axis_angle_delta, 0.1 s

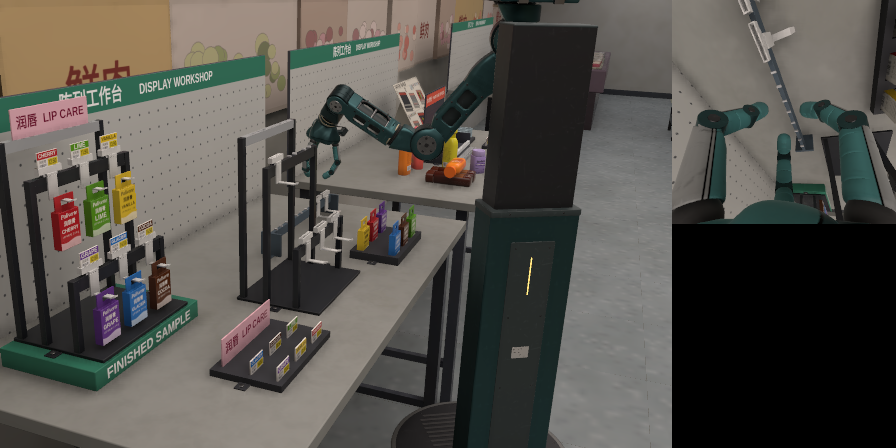R 304 467 188, 4 18 -98, -98 -16 -7, 44, tips 0 -30 152, 26 15 152, -26 15 152. Base. Camera -1683 784 700, 93 -18 -32, -18 -98 3

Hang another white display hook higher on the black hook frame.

position: 3.9 -0.6 -3.5; rotation: -0.29 -0.08 -0.95 5.2; gripper: 4.4; thumb: 0.0 0.0 0.0; index: 0.0 0.0 0.0; middle: 0.0 0.0 0.0
